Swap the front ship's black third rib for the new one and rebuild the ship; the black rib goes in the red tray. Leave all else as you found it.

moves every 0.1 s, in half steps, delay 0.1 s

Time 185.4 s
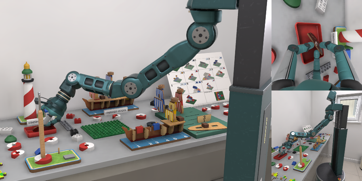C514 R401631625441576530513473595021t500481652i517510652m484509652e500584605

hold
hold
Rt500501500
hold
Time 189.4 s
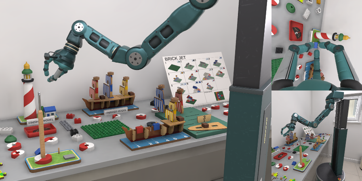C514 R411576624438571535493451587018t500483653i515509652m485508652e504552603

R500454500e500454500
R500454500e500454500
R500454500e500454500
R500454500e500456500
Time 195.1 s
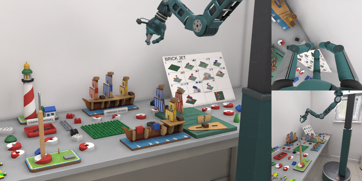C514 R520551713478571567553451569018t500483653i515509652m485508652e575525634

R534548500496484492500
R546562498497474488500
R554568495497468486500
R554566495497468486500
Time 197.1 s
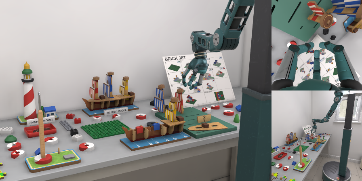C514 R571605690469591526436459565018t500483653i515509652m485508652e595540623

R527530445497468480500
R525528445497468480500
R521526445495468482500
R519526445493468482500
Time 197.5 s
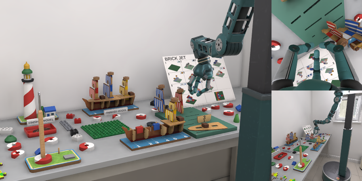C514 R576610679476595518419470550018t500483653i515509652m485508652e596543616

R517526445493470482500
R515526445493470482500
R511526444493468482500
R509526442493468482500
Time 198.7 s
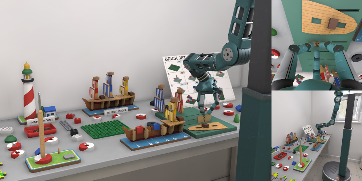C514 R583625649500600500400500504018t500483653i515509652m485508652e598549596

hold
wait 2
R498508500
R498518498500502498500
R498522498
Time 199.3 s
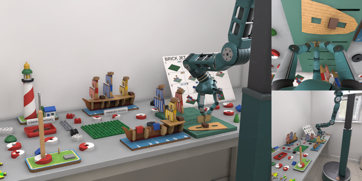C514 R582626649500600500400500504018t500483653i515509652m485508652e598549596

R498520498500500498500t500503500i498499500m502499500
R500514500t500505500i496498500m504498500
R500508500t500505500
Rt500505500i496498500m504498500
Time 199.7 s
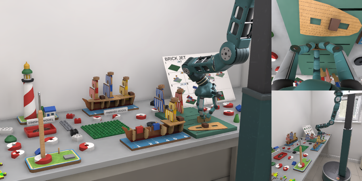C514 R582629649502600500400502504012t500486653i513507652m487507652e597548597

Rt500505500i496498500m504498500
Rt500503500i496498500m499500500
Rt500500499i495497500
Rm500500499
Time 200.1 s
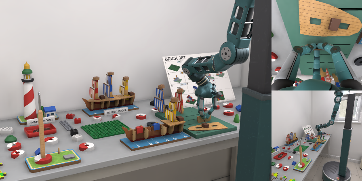C514 R582629649502600500400502504006t500490653i508505653m488507653e597548598

Rt500502499i498499499m503499499
Rt500509496i491495493m511494494
Rt500515492i483490487m519489488
Rt500518490i479488484m523486484
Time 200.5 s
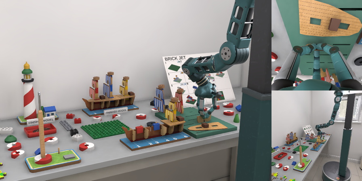C514 R582629649502600500400502504002t500492651i506504652m489506652e597548598

hold
R500498500
R500488500
R500478500
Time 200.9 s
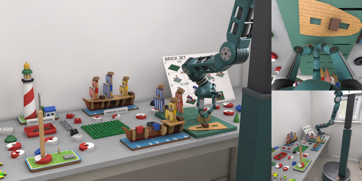C514 R582629649502600500400502504000t500494651i506503651m490506652e597548597

R500474498500498500500
R496472498500492500500
R480472497500480500500
R462472498500468500500
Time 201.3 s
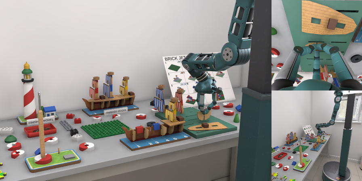C514 R581623649502600500400502500000t500494651i506503651m490506652e598549595

R448472495500462500500
R442470493500462502500
R438468493500462502500
R438466491500462502500
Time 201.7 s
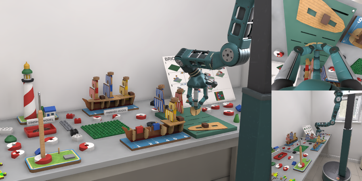C514 R570617647501600501403501474000t500494651i506503651m490506652e597549594

R434464489500462502500
R433462487500462502500
R431460484500462502500
R431460480500462502500
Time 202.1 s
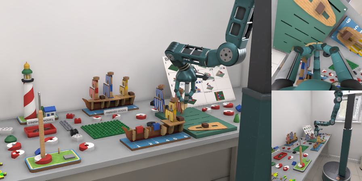C514 R555608644500600501416500445000t500494651i506503651m490506652e592548594

R429460474498462502500
R430462468498462500500
R430466460498462500500
R430472452498462502500
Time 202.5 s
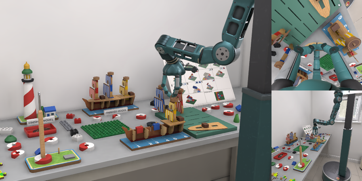C514 R540600638500600500435500424000t500494651i506503651m490506652e586547593

R435484439498462502500
R440494429498460502500
R450510421498462502500
R456522416498462502500
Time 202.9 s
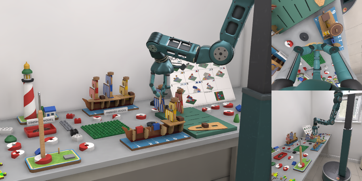C514 R528598626499600499456499410000t500494651i506503651m490506652e584547591

R464534418500462502500
R468542422500462502500
R475544435500464502500
R481542449500466502500
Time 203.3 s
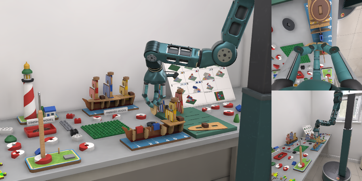C514 R521606609499600499482499402000t500494651i506503651m490506652e584547585

R489540471500476502500
R497534490498488502500
R500520498
hold
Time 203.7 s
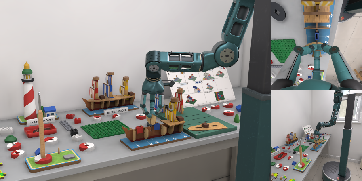C514 R519614603498600498496498400000t500494651i506503651m490506652e584547584

hold
hold
hold
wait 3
R500502498506500500500
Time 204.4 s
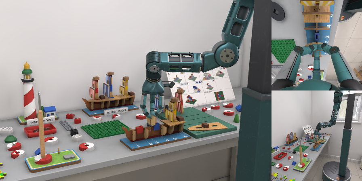C514 R519614604498600498496498400000t500494651i506503651m490506652e585548584

R500504496510500501500
hold
hold
hold
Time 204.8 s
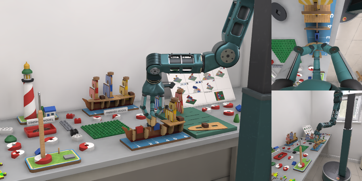C514 R519614603498600503496503400000t500494651i506503651m490506652e585548583

hold
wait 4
R500502500
R500504500
R500506500
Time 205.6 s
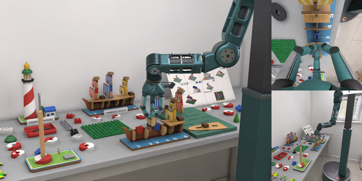C514 R519615603498600503496502400000t500494651i506503651m490506652e585548583

R500508500
R500510500
R500512500
R500512500
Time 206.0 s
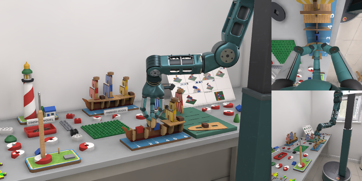C514 R519617603498600503496503400000t500494651i506503651m490506652e584547583

R502514500
R502514500
R500516500
R500516500
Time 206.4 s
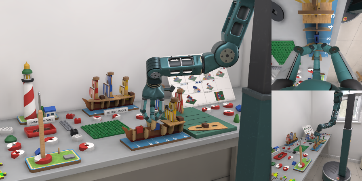C514 R519619603498600503496503400000t500494651i506503651m490506652e584547583

R502514500
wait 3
R500500500t500510495i487493492m514492492
Rt500502499i498499499m503499499
R500500500t500499500i501500500m499500500
R500500500t500499500i501501500m499501500
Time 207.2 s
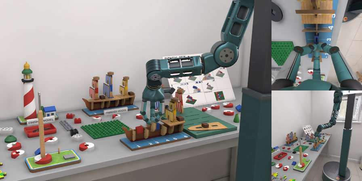C514 R519620603498600503496503400002t500493652i507504652m489507652e583547583

Rt500498499i501501499m499501499
R500498500t500498499i502501499m499501499
R500492500t500497499i502501499m498501499
R500486500i502501500
R500482500t500499500m499500500
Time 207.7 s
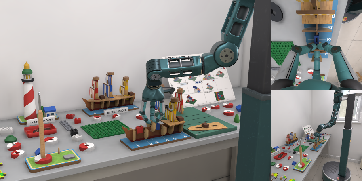C514 R519620603498600503496502400008t500490651i509505651m487508651e584547583

R500482500500500502500t500498501i502501501m501499501
R494484498494500508500t500497501i503501501
R490488495487500513500t500497501
R488494497487500515500t500498501i502501501
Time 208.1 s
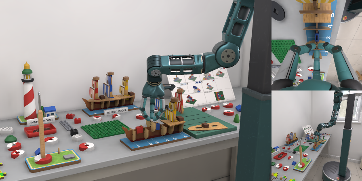C514 R518616603494600500496499400012t500486652i511507652m487508652e586548583

R492500500491500512500
R496502498496500506500
R498502500498500502500
R500500500
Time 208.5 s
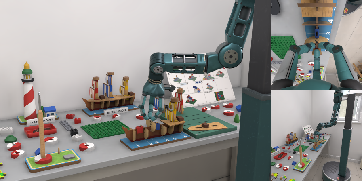C514 R516616602487599494496494400013t500485652i513507652m487508652e588548584

R500500500
hold
hold
hold
R500502500
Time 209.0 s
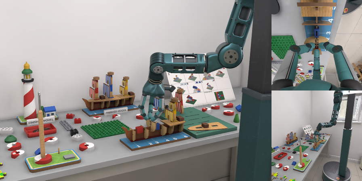C514 R516616602487599494497493400013t500485652i513507653m487507652e588548584

R500504500
R500508500
R500510500
R500514500
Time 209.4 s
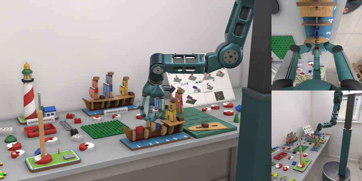C514 R516616602487599494497493400013t500485652i512507652m487507652e588548584

R500516500i501501500
R502516500t500499500
R502516500i502501501
R502516500
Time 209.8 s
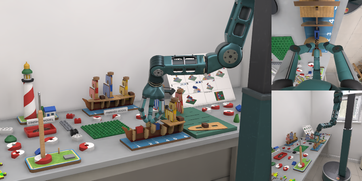C514 R516619602487599494497493400013t500485652i512507651m487507652e588548584

R500516500t500499501i503502502
R500516500
R502516500
R502516500
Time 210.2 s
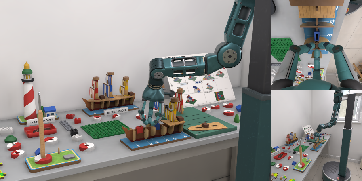C514 R516621602487599494497493400013t500485652i513507652m487507652e587548584

R502516500
R502514500t500498501
Ri503502502
hold
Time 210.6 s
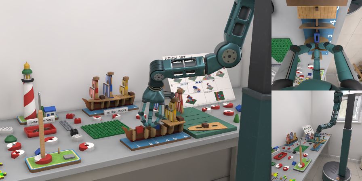C514 R516623602487599494497494400013t500485652i513507652m487507652e587548584

hold
R500496500
R500480502t500494501i506504502m497502500
R499466510500504500500t500490500i510506501m492504500
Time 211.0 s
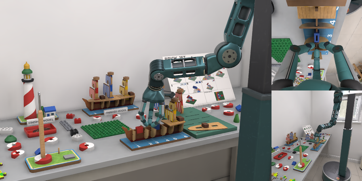C514 R516622602487599494497493400015t500484653i515508653m487508652e587548584

R503458520500508498500t500490499i508505499m490506500
R504454544496510494500i505503499
R506452570495514490500
R514456589493516490500
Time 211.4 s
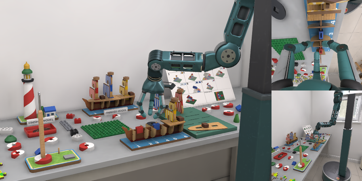C514 R517613609490599493490492401036t500473652i523513653m478513652e587548585

R523462595495516490500
R539472592495516490500
R556484585497516490500
R573500568498518492500
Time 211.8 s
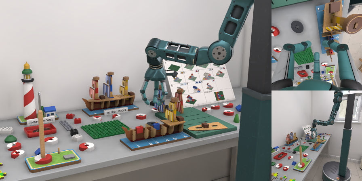C514 R523606628496599489478488403037t500473652i523513653m477514652e583547591

R586514550502518494500
R595528527504520496500
R598536509506520498500
R598542495508522498500
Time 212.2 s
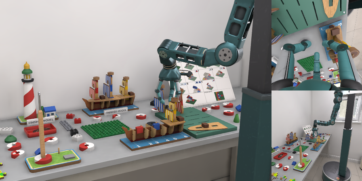C514 R541609637498599490464490407037t500473652i523513653m477514652e590548592

R597546485508524498500
R595546479508526498500
R593544477508526496500
R589542476508526496500
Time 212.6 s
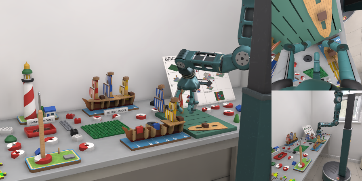C514 R564620634498600497446496416037t500473652i523513653m477514652e608550581

R583540476506526496500
R567530481504520496500
R545520488502512496500
R522510495
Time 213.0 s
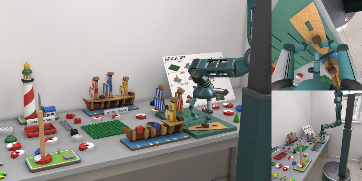C514 R578626630499600500435500424037t500473652i523513653m477514652e614550576

hold
hold
hold
hold
hold
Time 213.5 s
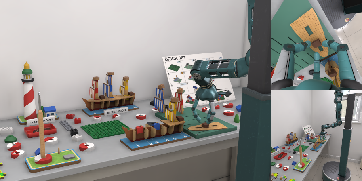C514 R579627630500600500435500424037t500473652i523513653m477514652e615549575

hold
R500510500
R500518500
R500520500
R500518502
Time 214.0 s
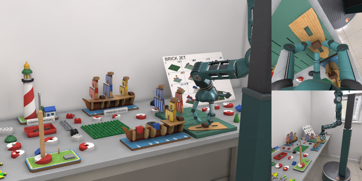C514 R579629629500600500435500424037t500473652i523513653m477514652e615550575

R500514500
R500510500t500502500i497498499m502499500
R500506500t500504500i495497499m504498500
R500504500i495497500
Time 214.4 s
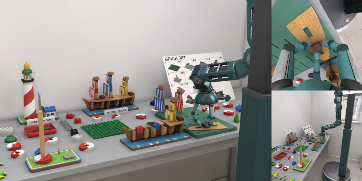C514 R579632630500600500435500424035t500474652i522513652m477513652e614550576

Rt500504500i496498500m504498500
Rt500504500i496498500m504498500
Rt500504500m504498500
Rt500503499i494497498m505497498
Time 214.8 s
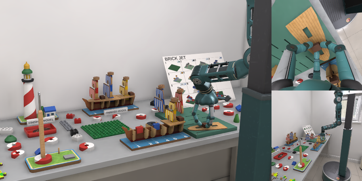C514 R579632630500600500435500424025t500479652i517510652m482511653e614550576

Rt500510495i486492492m514492492
Rt500516492i479488487m521488487
Rt500515493i484491490m519489489
Rt500514493i487492492
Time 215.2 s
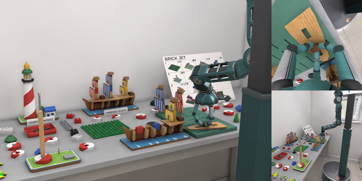C514 R579632630500600500435500424018t500481651i512507650m484509651e614550576

Rt500515493i488493493m519489489
hold
R500498500m518488489
R500488500t500514493m518488489
R500474502i489493494m518488489
R495458512500498500500m518488489
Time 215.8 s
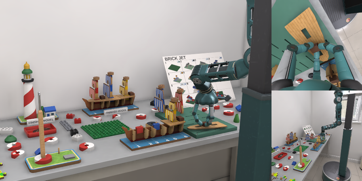C514 R579631630500600500435500424018t500481651i511507650m484509651e615550575

R487444521502494500500m518487489
R466430532504492502500m517487489
R446422537504492500500m517487489
R426424534502492500500i489493494m517487489
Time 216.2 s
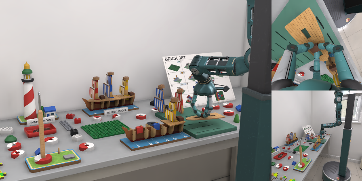C514 R576620634499600502437501422018t500481651i512507650m484509651e614550576

R413434526502492500500t500516491i487492492m519485487
R403446515502494500500t499519490i484491490m522484485
R398456507500494498500t499520489i482489488m524482483
R396464497t499515492i489493493m517485488
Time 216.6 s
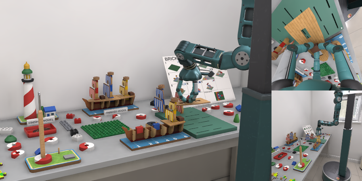C514 R556605639500600504442503419017t500481651i511506650m484509651e599550587

R392470491500496500500t499514493i490494494m516486489
R393480483t499514493m516485489
R393486475498498500500t499515493i490493494m517485489
R396494463498498500500t499515492i489493494m517484488
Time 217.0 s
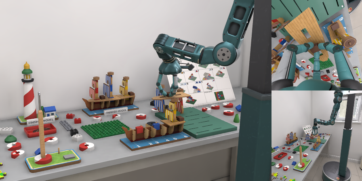C514 R536600637500600504444503417017t500481651i511507650m484509651e586547592

R398498455498498500500t499515492i490493494m517484488
R407508443498498500500t499518491i487492492m519483486
R415514432498498502500t499520489i484490490m522481483
R436524419t499522488i482489488m525480481
